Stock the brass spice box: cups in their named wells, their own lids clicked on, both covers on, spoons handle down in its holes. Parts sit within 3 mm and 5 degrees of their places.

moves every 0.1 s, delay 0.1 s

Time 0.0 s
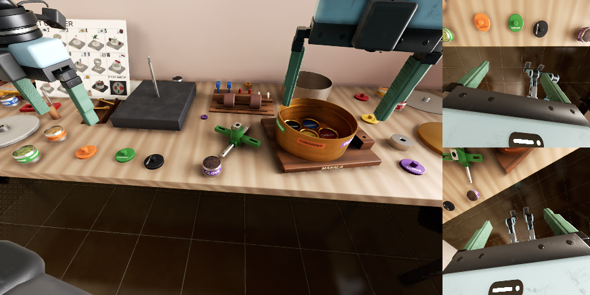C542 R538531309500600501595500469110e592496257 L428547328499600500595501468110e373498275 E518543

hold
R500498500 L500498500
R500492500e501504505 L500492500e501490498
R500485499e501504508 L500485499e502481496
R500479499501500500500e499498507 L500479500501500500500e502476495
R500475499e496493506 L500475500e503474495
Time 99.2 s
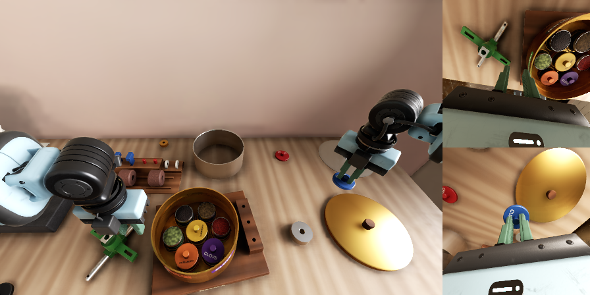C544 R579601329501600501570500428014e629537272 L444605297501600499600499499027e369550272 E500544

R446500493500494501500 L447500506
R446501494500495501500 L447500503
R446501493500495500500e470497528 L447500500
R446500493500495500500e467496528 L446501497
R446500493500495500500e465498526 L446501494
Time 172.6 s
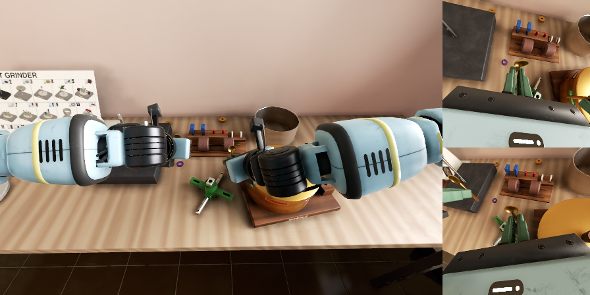C543 R507593341466563570590500543006e601533296 L469595352506571570600500492006e394547293 E500544

B492463500
B492464500
B492465500
B493466500
B493467499
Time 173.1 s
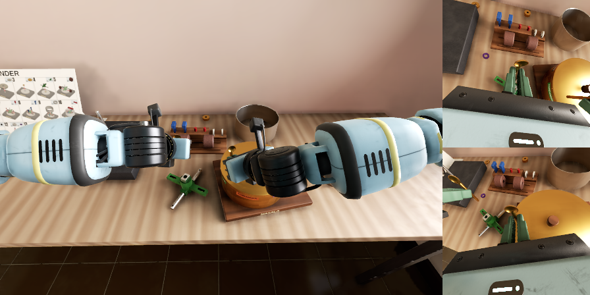C544 R507593341466563570590500543006e599533296 L469595352506571570600500492006e392547294 E500544

B493469499
B493470500
B494471500
B494472500
B494474500
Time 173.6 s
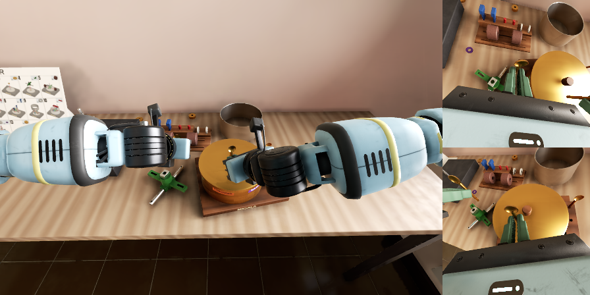C543 R507593341466563570590500543006e599533296 L469595352506571570600500492006e392547294 E500544

B495476500
B495477499
B495479499
B496481500
B497482500
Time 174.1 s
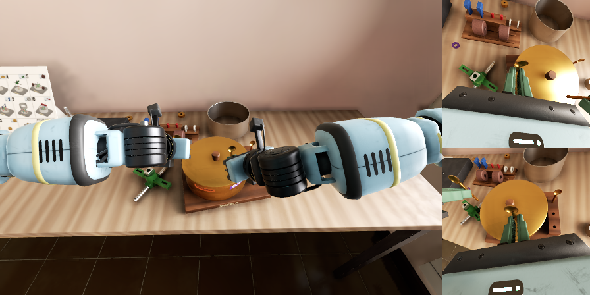C544 R507593341466563570590500543006e599533296 L469595352506571570600500492006e392547294 E500544

B497484500
B497486500
B497488500
B497490500
B498492500
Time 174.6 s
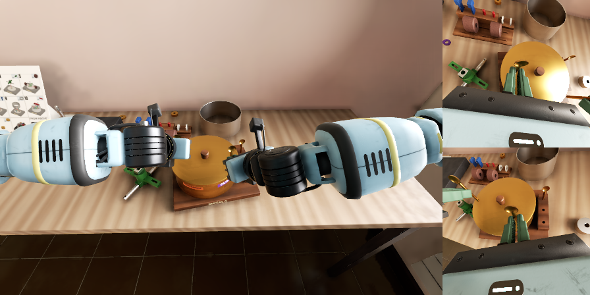C544 R507593341466563570590500543006e599533296 L469595352506571570600500492006e393547293 E500544

B499494500
B499496500
B500497500
hold
hold
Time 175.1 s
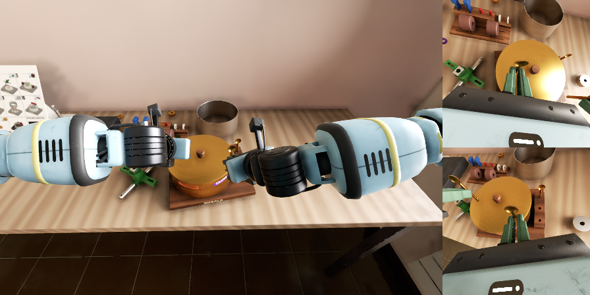C543 R507593341466563570590500543006e599533296 L469595352506571570600500492006e392547294 E500544

hold
hold
L500500500
hold
hold
R503500507
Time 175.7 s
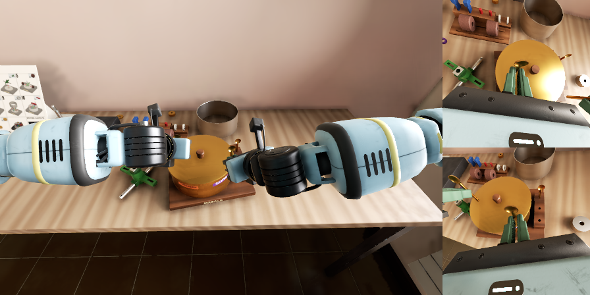C544 R507593341466563570590500543006e599533296 L469595352506571570600500492006e392548294 E500544

R507500516
R512500527
R515502535
R516508539500499500500
R516516537
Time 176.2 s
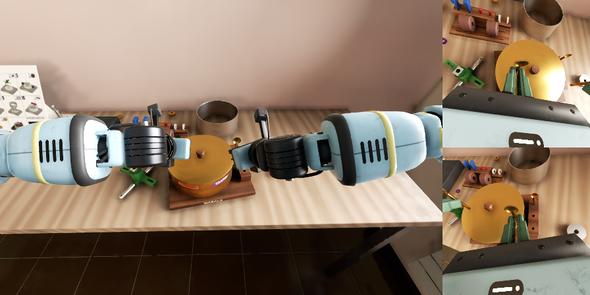C544 R513593354466563570590500543006e601533295 L469595352506571570600500492006e392548294 E500544

R512526528
R508532517e497519503
R504528508501499500500e497517502
R501518503
R500508500
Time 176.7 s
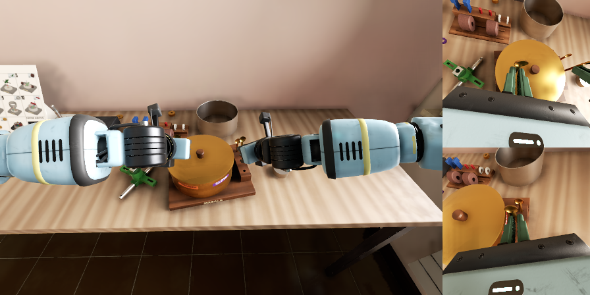C544 R518606365465563570589500545006e601540296 L469595352506571570600500492006e392547293 E500544

hold
hold
hold
hold
R500504500
R499507500500501501500
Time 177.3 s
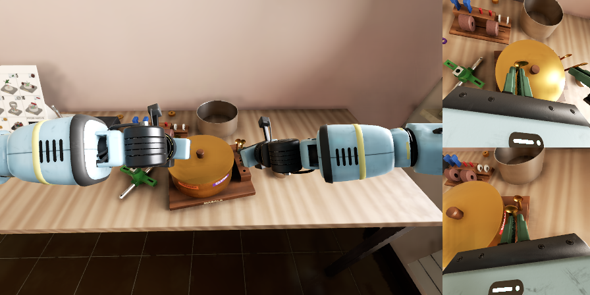C544 R518608365465562570589500545006e600542296 L469595352506571570600500492006e392548294 E500544

R499508500
R500506501
R500504500
hold
hold
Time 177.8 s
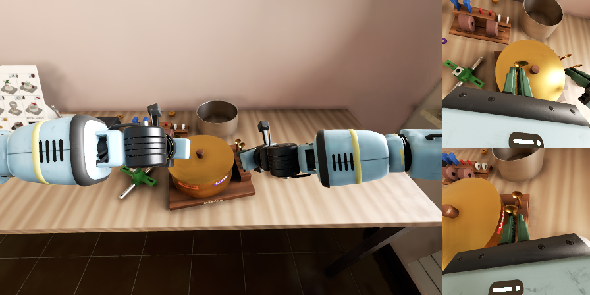C544 R518612365465562570590500544006e600545296 L469595352506571570600500492006e392548294 E500544

hold
R500508500
R500515501
R500515501
R500510500
R500505500
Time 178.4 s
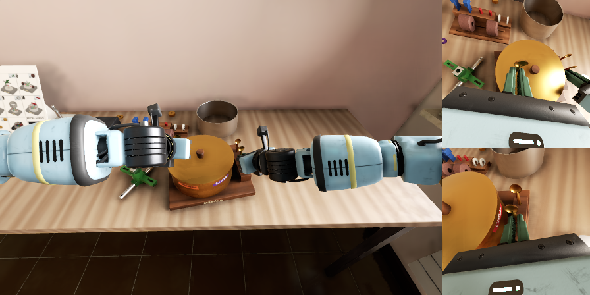C544 R517617366465562570590500544006e599550296 L469595352506571570600500492006e392548294 E500544

hold
hold
R500501500500500500510
hold
hold
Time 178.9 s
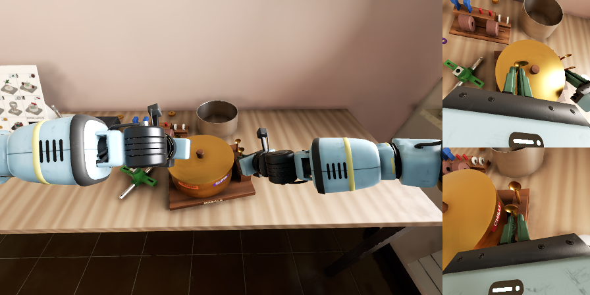C544 R518618366465562571590500544014e599550296 L469595352506571570600500492006e392548294 E500544

hold
R500500500
hold
L501500500
R502498496 L505500498
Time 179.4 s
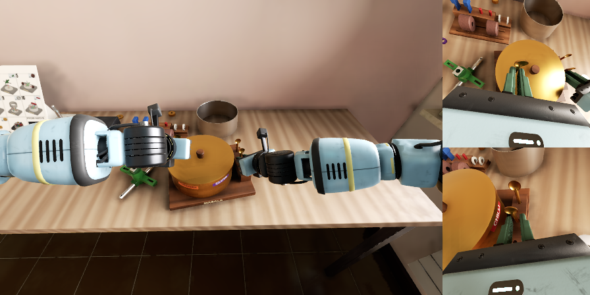C544 R518618366465562570590500544016e599550296 L469595352506571570600500492006e392548294 E500544

R505495490 L512500495
R508489484 L522500491
R510484481 L530500488
R507475487 L535500488e530501515
R505468495 L539500489e535500516
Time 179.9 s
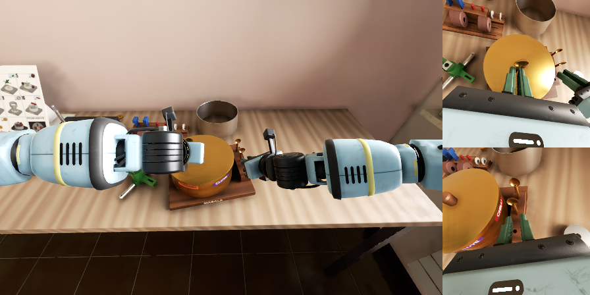C544 R521612359465562571590500544016e605548293 L480595348506571570600500492006e399549297 E500544

R512472503 L540500493e539502515
R523483509500500500540 L541500496e540503513
R535492514500500500540e519486486 L541500501e541502510
R544496516500500500540e521487483 L541500505e541501508
R548498518500500500540e523495481 L540501510500499500500e540501506
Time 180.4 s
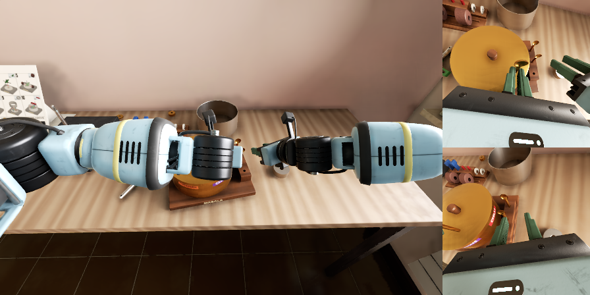C544 R533601362465562571590500544042e612538289 L502595346506571570600500492006e420550305 E500544

R548501517499500500540e522501481 L537504514e539503504
R546500517500500500540e517496484 L532511515e533507501
R542500516500500500532e512494487 L526521513e526512499
R531500512e509499491 L516528508e518516497
R520500507e505499494 L508529505e510516497
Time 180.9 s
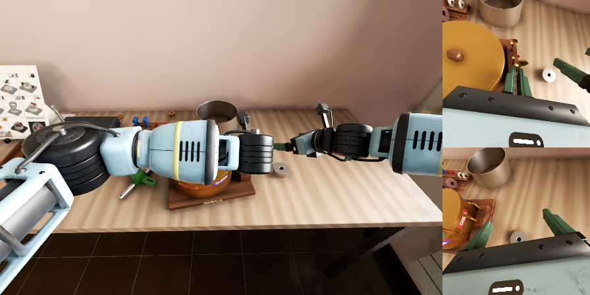C544 R559601371465562570590501544110e623535279 L520603353505572570600500493006e441554305 E500544

R509500503 L502523502e504512497
R503500501 L500516500e501508498
L500506500
L500503499
hold
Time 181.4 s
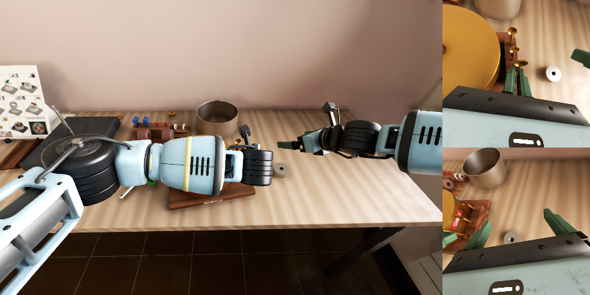C544 R561601372465562570590500544110e624535278 L521611353505571570600500493006e443558305 E500544

hold
hold
hold
hold
hold
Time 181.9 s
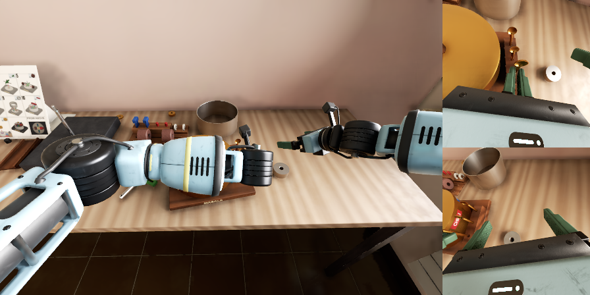C544 R561601372465562570590500544110e624535278 L521611353505571570600500493006e443558305 E500544

hold
L500504501
L500508501
L500509500501500499500
L500507500
hold
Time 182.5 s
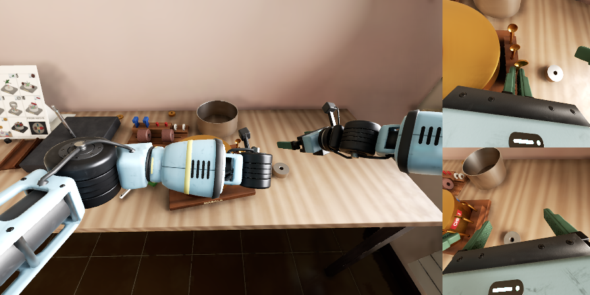C544 R561601372465562570590500544110e624535278 L520613353505571570600499493006e443560304 E500544

L500501500
hold
hold
L500508500
L500515500
L500515500
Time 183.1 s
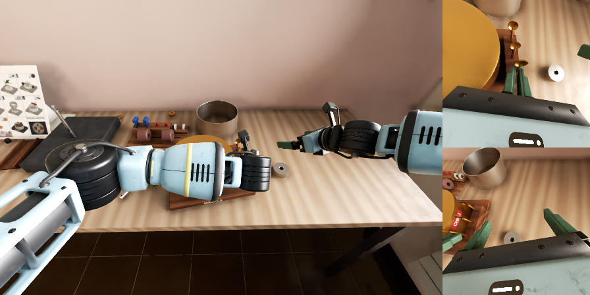C544 R561601372465562570590500544110e624535278 L520617353506571570600499493006e443563304 E500544

L500510500
L500506500
hold
hold
L500501500499499500510
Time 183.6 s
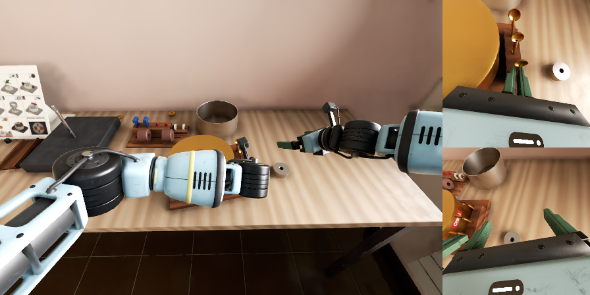C544 R561601372465562570590500544110e624535278 L521620353506571571600499493006e443564303 E500544

hold
hold
hold
hold
hold
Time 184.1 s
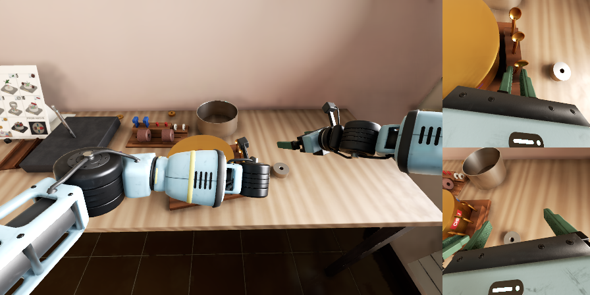C544 R561601372465562570590500544110e624535278 L521620353505571570600499494016e444564303 E500544

hold
L499498495e498496502
L499494489
R500500500 L499488482
L499482479
